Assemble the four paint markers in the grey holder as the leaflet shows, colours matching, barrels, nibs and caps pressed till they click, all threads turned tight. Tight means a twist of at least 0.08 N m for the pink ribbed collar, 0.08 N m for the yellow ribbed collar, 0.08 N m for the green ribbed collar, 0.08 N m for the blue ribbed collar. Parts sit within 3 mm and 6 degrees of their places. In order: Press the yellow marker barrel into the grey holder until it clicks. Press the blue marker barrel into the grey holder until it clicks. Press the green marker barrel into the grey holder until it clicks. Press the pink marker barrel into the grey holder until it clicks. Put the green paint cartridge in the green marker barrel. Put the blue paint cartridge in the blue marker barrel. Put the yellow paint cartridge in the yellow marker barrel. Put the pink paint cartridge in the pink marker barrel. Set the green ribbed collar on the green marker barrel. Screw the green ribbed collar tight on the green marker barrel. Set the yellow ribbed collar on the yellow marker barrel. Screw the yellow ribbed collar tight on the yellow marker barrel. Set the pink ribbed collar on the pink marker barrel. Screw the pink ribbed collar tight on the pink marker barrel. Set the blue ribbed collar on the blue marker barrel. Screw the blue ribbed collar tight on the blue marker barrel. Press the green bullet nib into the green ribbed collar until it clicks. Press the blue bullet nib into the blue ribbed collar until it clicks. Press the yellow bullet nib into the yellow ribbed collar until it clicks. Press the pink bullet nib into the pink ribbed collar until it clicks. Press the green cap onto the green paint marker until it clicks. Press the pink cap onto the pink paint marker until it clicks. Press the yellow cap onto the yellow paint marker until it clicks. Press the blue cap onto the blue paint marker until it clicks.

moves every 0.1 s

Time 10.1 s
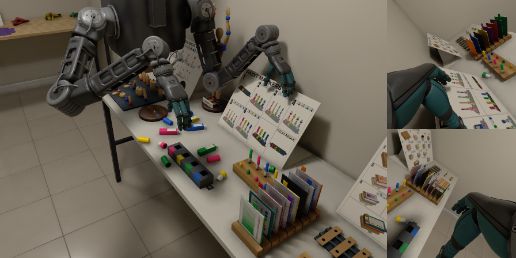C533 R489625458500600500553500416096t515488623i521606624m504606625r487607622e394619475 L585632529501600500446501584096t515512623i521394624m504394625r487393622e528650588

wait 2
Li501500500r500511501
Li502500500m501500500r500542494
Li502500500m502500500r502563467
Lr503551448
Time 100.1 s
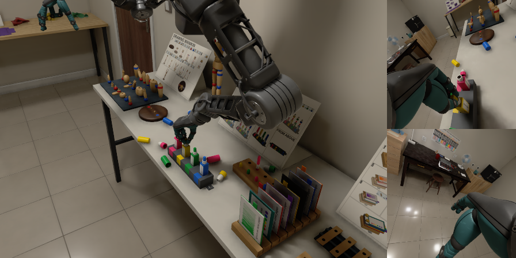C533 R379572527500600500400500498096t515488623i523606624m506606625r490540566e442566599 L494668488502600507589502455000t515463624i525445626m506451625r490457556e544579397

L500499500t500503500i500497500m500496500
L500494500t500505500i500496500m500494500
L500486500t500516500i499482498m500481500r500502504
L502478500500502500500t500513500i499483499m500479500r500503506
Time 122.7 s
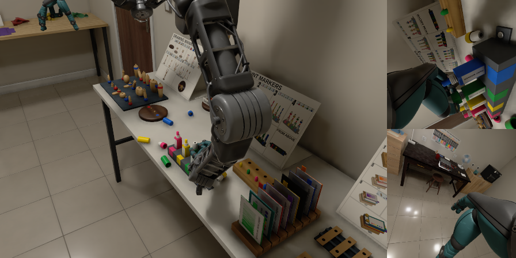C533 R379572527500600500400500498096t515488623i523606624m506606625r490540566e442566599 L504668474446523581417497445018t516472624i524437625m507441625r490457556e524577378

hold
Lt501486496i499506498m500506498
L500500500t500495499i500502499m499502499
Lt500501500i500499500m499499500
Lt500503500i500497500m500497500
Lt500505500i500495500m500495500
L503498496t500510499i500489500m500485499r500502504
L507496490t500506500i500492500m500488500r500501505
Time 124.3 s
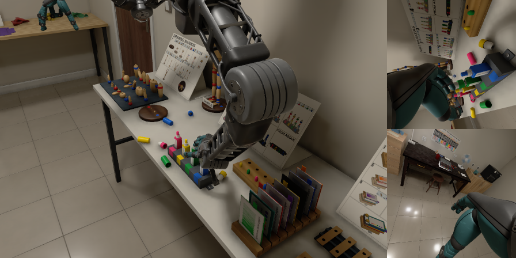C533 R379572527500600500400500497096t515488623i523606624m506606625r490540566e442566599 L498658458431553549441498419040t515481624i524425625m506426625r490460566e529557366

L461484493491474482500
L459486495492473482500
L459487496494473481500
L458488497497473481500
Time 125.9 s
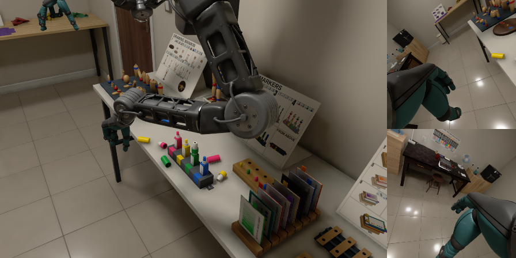C533 R379572527500600500400500498096t515488623i523606624m506606625r490540566e442566599 L438650453498600499576500435040t515481624i524425625m506426625r490460566e533585393

L498503501
L500501500500499500500
hold
hold
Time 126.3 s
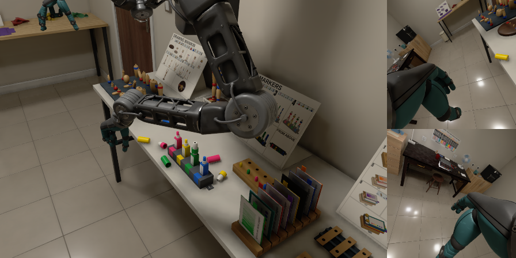C533 R379572527500600500400500498096t515488623i523606624m506606625r490540566e442566599 L438650454499600500578501438040t515481624i524425625m506426625r490460566e533585395

B500500501
B500500506
B500500517
B500500529
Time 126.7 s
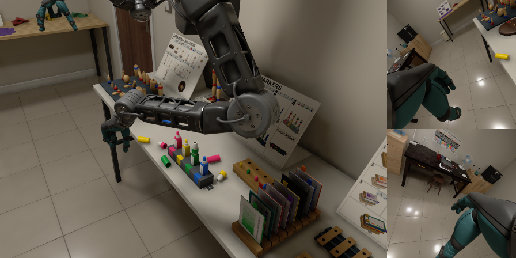C533 R378572524500600500400500495096t515488623i523606624m506606625r490540566e439566598 L439650452499600500580501440040t515481624i524425625m506426625r490460566e536585396

B500500541
B500500551
B500500560
B500500567
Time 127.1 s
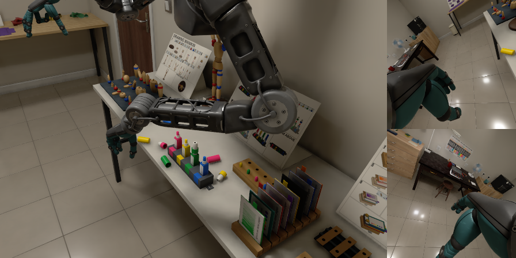C533 R375572504500600500402500480096t515488623i523606624m506606625r490540566e425566587 L446650442499600500588501452040t515481624i524425625m506426625r490460566e550585401

B500500572
B500500575
B500501576
B500501575
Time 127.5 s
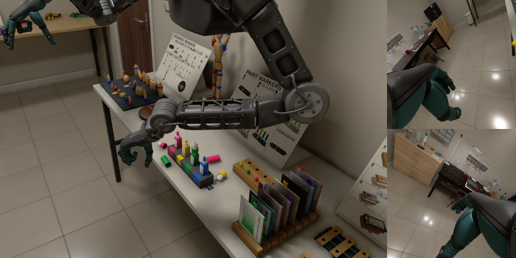C533 R376572474500600500409500459096t515488623i523606624m506606625r490540566e406566565 L459650430499600500596501473040t515481624i524425625m506426625r490460566e570585413

B500500572
B500500568
B500500561
B500500552
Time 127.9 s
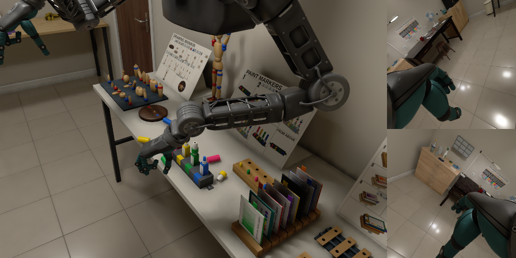C533 R384572447500600500419500441096t515488623i523606624m506606625r490540566e394566543 L474650421499600500600501494040t515481624i524425625m506426625r490460566e586585428

B500500542
B500500532
B500500520
B500500508
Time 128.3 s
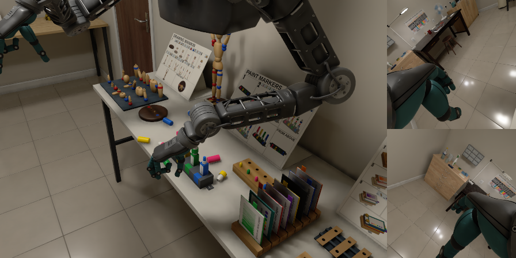C533 R389572435500600500426500433096t515488623i523606624m506606625r490540566e390566531 L482650418499600499600501504040t515481624i524425625m506426625r490460566e593585436

hold
hold
L503499504500497500500t500503500i500497500m500497500 B500500501
L507498510500494500500
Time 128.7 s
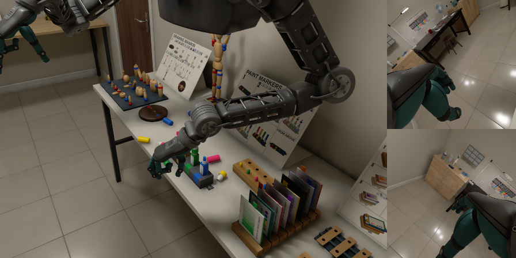C533 R389572434500600499426500433096t515488623i523606624m506606625r490540566e390566531 L482650419499600499600501506041t515481624i524425625m506425625r490460566e593585438

L511496517500490500500
L513494521500486500500
L516493527500480500500
L518492532500475500500e499472583
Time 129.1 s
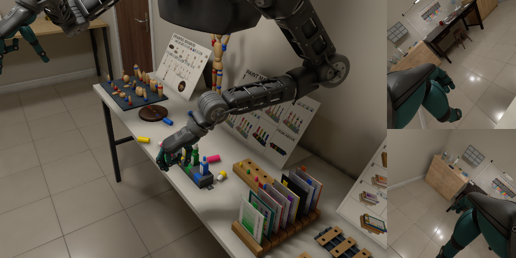C533 R389572434500600499426500433096t515488623i523606624m506606625r490540566e390566531 L488648427499600500596501527046t515483624i524423625m506423625r490460566e596580460

L520492537500470500500e493460586
L519493538500469500500e486452581
L515496534500474499500e489460554
L510499527499479499500e504481512
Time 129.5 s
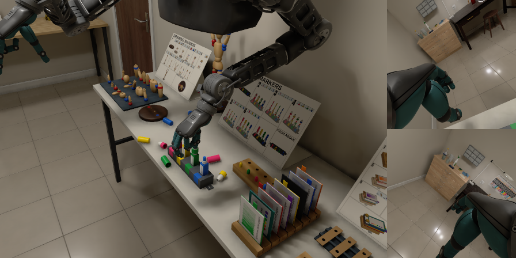C533 R389572435500600500426500433096t515488623i523606624m506606625r490540566e389566531 L496645443499600501576500565046t515483624i524423625m506423625r490460566e593562492

L508500521499482500500e514495489
L509500523500481500500e511498489
L510504532500475500500e502498499
L510509540500470500500e493501507
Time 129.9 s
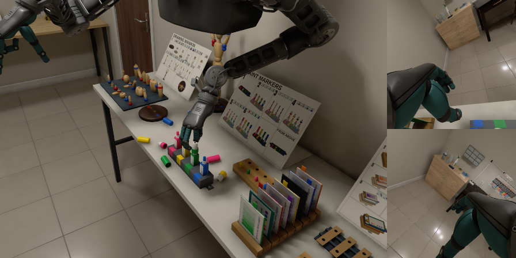C533 R390572434500600499426500433096t515488623i523606624m506606625r490540566e389566531 L501646455499600500552500586046t515483624i524423625m506423625r490460566e596560489

L507514540500472500500e488508507
L503517535499477500500e485516502
L499519528499484500500e486522495
L498519521500490500500e489523491
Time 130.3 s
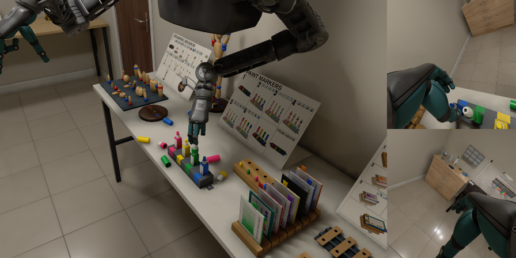C533 R389572435500600500426500433096t515488623i523606624m506606625r490540566e389566531 L502653470499600499519501598046t515483624i524423625m506423625r490460566e591566490

L499516512501494500500e492518491
L499512506e495512492
L500507503
hold
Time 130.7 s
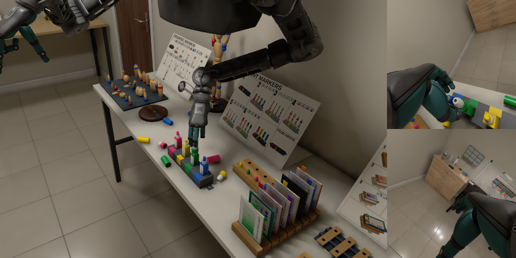C533 R389572434500600499426500433096t515488623i523606624m506606625r490540566e389566531 L502658474499600500514501599046t515483624i524423625m506423625r490460566e589572487

L500500500
hold
hold
L500501500t500498500i500501500m500501500
L500506500t500495500i500504500m500505500e498505496
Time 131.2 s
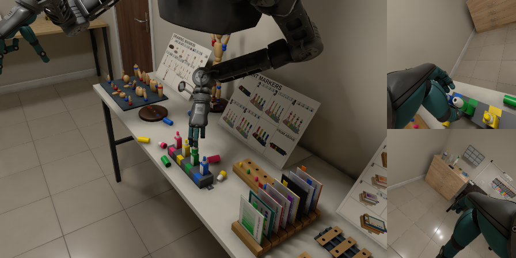C533 R390572434500600499426500433096t515488623i523606624m506606625r490540566e389566531 L502659474499600500514500599044t515483624i524423625m506423625r490460566e589572487

L500511500e497511491
L500516500t500496500i500504500m500505500e496515486
L500518500t500497500i500504500m500505500e495517483
L500517500t500497500i500504500m500505500e494515485
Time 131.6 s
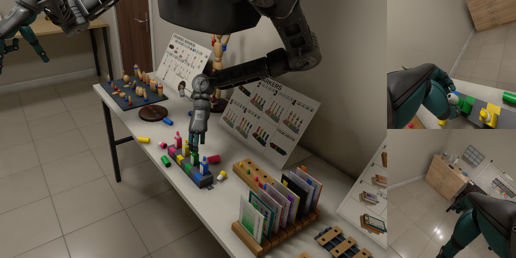C533 R389572434500600499426500433096t515488623i523606624m506606625r490540566e389566531 L502666474499600500514501599033t516478624i524429625m506430625r490460566e587578481

L500513499t499497500i500504500m500505500e495511489
L500507500500500499500t499497500i500504500m500505500e496506494
Lt500497500i500504500m500505500
Lt500496500i500504500m500505500
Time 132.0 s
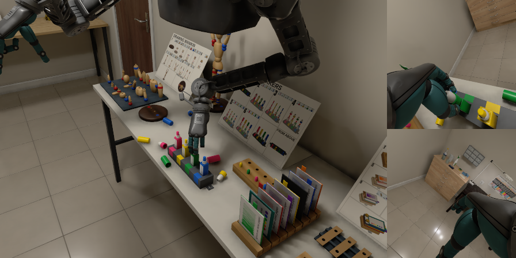C533 R389572434500600499426500433096t515488623i523606624m506606625r490540566e389566531 L502669474500600500514501599024t515474624i524434625m506436626r490460566e585581478

Lt500502500i500504500m500503500
Li500504500m500500499
L500501501500501500500i500504500
L500501501500508500500i500504500e506506482
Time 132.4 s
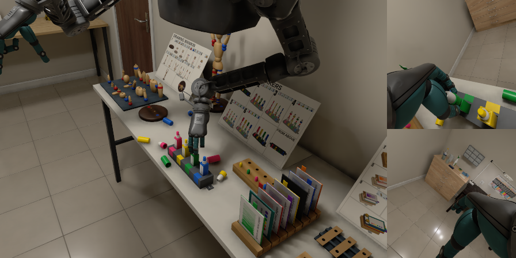C533 R389572434500600500426500433096t515488623i523606624m506606625r490540566e390566531 L502669474500600500516500599024t515476624i524437625m506436625r490460566e585581478

L500500500500517500500t501496500i500501500m500503500e511509468
L501500499500528500500t501489498i499504498m500506498r500500498
L501500501500537500500t501483496i499506497m500508497r500500497
L501501500500545500500t501486497r500500497
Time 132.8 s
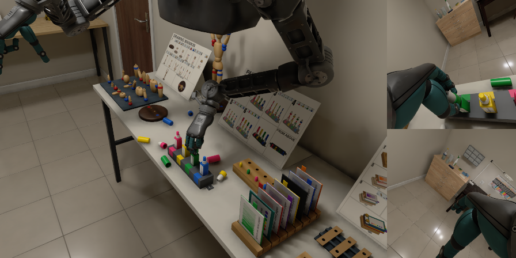C533 R389572435500600500426500433096t515488623i523606624m506606625r490540566e389566531 L502669474500600499559501581018t516472624i524438625m506439625r490460563e592583462

L500501499501550500500t500486496i499507498m500507497r500500497
L500500499501553500500r500500497e509499431
L500500499501554500500
L500501499501554500500r500499497e489498427
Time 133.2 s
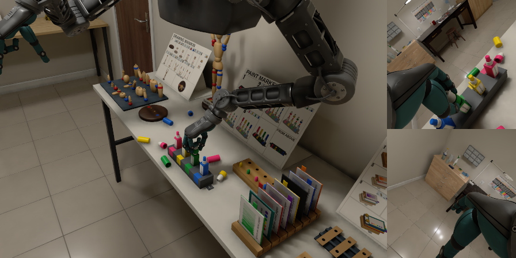C533 R390572434500600499426500433096t515488623i523606624m506606625r490540566e389566531 L502669474500600500599500514018t516472624i524438625m507439624r490460560e596583434

L500501500501553500500
L500500499501549500500
L500501499501545500500r500499498e465498443
L500501499500543500500e464499455
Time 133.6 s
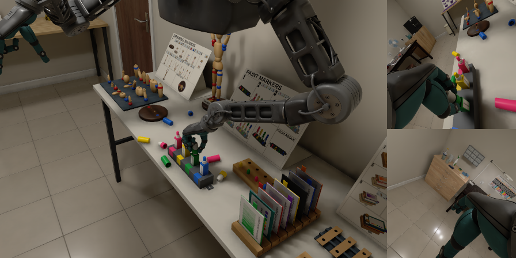C533 R389572434500600500426500433096t515488623i523606624m506606625r490540566e390566531 L502669474499600499584501445018t516472624i524438625m507439624r490458557e584582407

L500501499500542499500e462499463
L500501499501543499500r500499499e460500469
L500501499501543499500e453500471
L500500500501543499500
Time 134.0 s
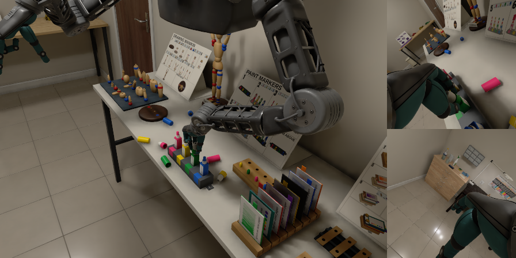C533 R390572434500600500426500433096t515488623i523606624m506606625r490540566e389566531 L503669474499600500535500406018t516472624i524438625m507439624r490457556e566582393

L500500500500546499500e438499478
L499501499500550499500
L499501500500553499500
L499501500500554499500
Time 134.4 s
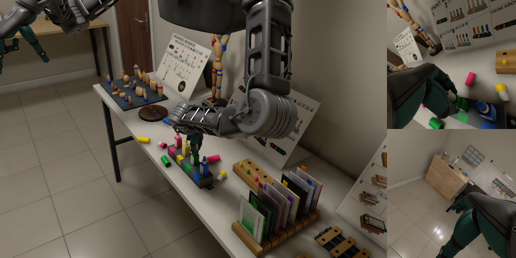C533 R389572434500600500426500433096t515488623i523606624m506606625r490540566e389566531 L503669474498600500461499408018t516472624i524439625m507439624r490457556e539582387

L499501500500554498500
L499500500500554499500
L499500500500554499500
L499501500499554499500e458507532
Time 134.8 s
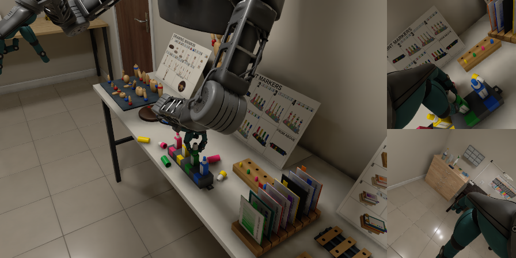C533 R389572434500600500426500433096t515488623i523606624m506606625r490540566e390566531 L503670474500600501406500465018t516472624i524439625m507439624r490457556e514582395

L498501500499551500500e481516535
L499500501499546500500e493517532
L499500501499537500500
L499500501499527500500
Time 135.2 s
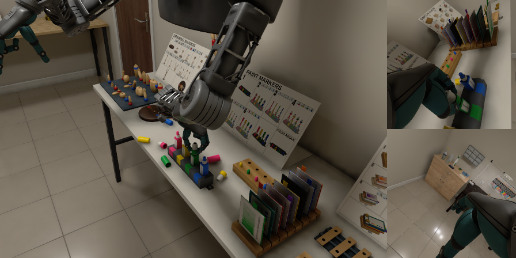C533 R389572435500600500426500433096t515488623i523606624m506606625r490540566e389566531 L503670474500600501404500526018t516472624i524439625m507439624r490457556e508587407

L499500500499517500500t499487496
L500500500500508500500
L500500500500502500500
hold
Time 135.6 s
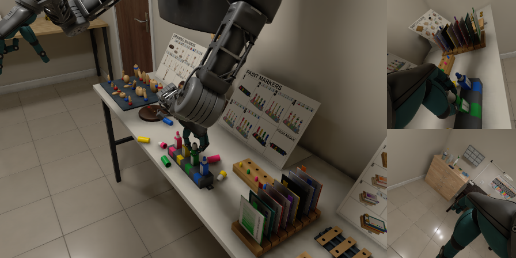C533 R389572434500600499426500433096t515488623i523606624m506606625r490540566e389566531 L503670474500600500407500537018t515472624i524439625m507439624r490457556e504587410

hold
L499500501500503500500t500493498i499503499m500504499
L499499501500504500500t500501500i500501500m500501500
L499499501500495500500t500502500i500498500m500498500
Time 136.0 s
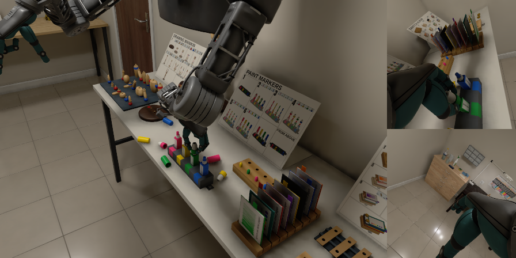C533 R390572435500600500426500433096t515488623i523606624m506606625r490540566e389566531 L503670474500600500408500539020t515473624i524438625m507438625r490457556e504587410

L499499500500484500500t500504500i500496500m500496500
L500499500500473500500t500505500i500492500m500492500r500501502
L501499500500463500500i500492500m500491500r500501505
L501498499500454501500t500501500m500494500r500501505
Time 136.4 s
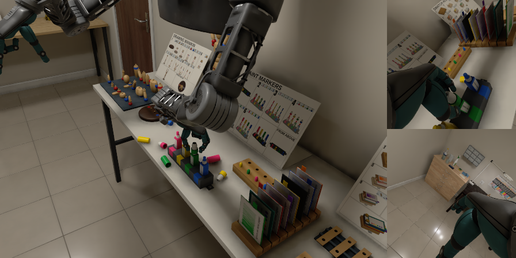C533 R389572435500600499426500433096t515488623i523606624m506606625r490540566e389566531 L502669474500600500400500493033t515478624i524430625m507429625r490458559e512588405

L500498499500448501500m500498500r500501506
L500499500500445500500r500501505
L501500500501444500500t500500501r500501504
L501500500500445501500
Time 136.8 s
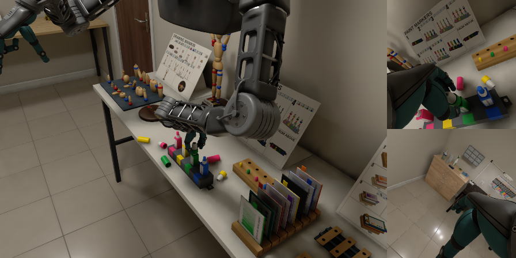C533 R389572434500600499426500433096t515488623i523606624m506606625r490540566e389566531 L502669474500600500438500421034t515478624i524429625m507428625r490460565e534588395

L501500499500445501500
L501501500500444501500
L501501500500445501500
L501500501501448501500
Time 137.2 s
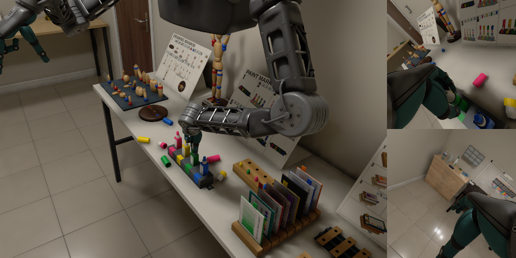C533 R390572434500600499426500433096t515488623i523606624m506606625r490540566e390566531 L502669474501600499517499401034t515478625i524429625m507428625r490460566e560585393

L501499502500451502500
L501499502500454502500
L501500502500457501500e550496541
L500500501499458501500e541496541
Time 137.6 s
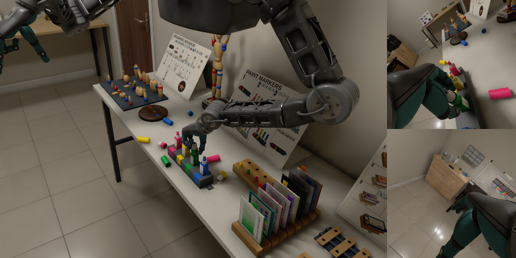C533 R390572434500600499426500433096t515488623i523606624m506606625r490540566e389566531 L503669474501600500575500434034t515478625i524429625m507428625r490460566e583582406

L500500501499458501500e533496542
L499500501499458501500e527497545
L499500502499456501500e527497558
L499499502499452502500
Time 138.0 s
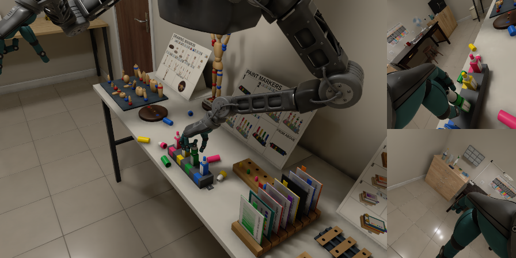C533 R389572434500600499426500433096t515488623i523606624m506606625r490540566e390566531 L502668474500600501600500494034t515478625i524429625m507428625r490460566e595581426

L500499502499449501500e518490589
L501500501499447500500
L499500500498445500500e490491584
L500500502498444499500e478496570
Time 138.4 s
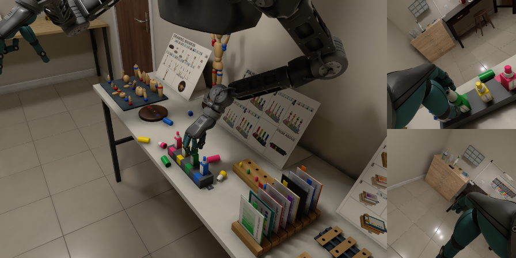C533 R390572435500600500426500433096t515488623i523606624m506606625r490540566e389566531 L502669474500600501574500568034t515478625i524429625m507428625r490460566e599577462

L499499501499445500500e471509541
L498499500499451500500e470519515
L499499500499460500500e471522502
L499499501499470499500e476518499
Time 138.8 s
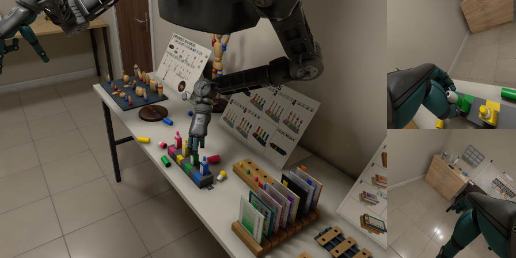C533 R389572434500600499426500433096t515488623i523606624m506606625r490540566e390566531 L502669474499600500515500599034t515478625i524429625m507428625r490460566e587583472

L499500501499479499500
L499500501500490499500
hold
L500499500500500500500
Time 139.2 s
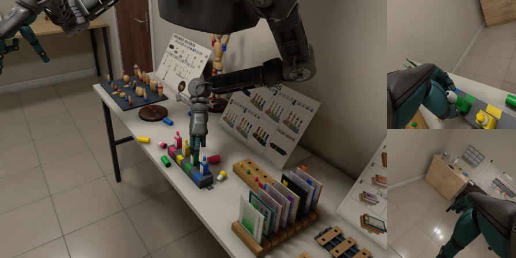C533 R390572434500600499426500433096t515488623i523606624m506606625r490540566e390566531 L502669474500600500502500600034t515478625i524429625m507428625r490460566e583585474

Le499502497
hold
hold
L500502501500507500500t500494500i500504501m500504501
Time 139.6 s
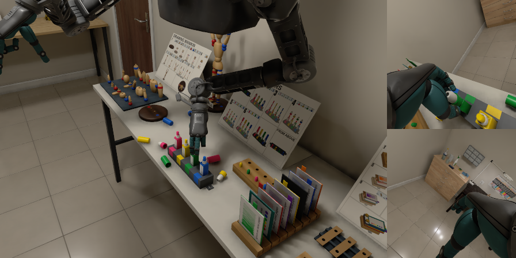C533 R389572434500600499426500433096t515488623i523606624m506606625r490540566e390566531 L502669474499600500503500600034t515477625i524429625m507428625r490460566e583585473

L500503501500512500500
L500502500500509500500t500494500i500505500m500505500
Lt500495500i500507500m500506500
Lt500500499i500507500m500506500
